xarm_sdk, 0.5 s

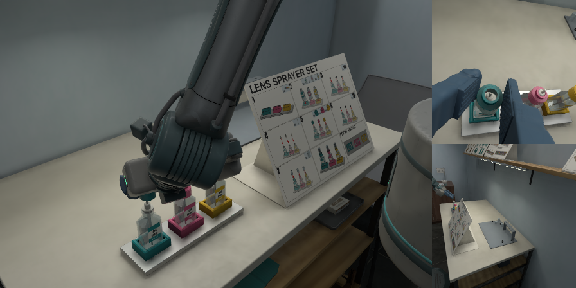R 446 419 170, 71 -27 -66, -35 -94 0, 27. Base. Camera 2 714 532, 61 -63 -48, -72 -70 -1
arm.set_servo_cartesian([446.3, 418.8, 169.7, 179.7, -49.1, -20.2])
arm.set_gripper_position(260)
base.move(0.0, 0.0, 0.0)

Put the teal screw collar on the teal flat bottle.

arm.set_servo_cartesian([461.8, 411.9, 136.4, 179.8, -49.2, -20.1])
arm.set_gripper_position(176)
base.move(0.2, -0.1, 0.0)
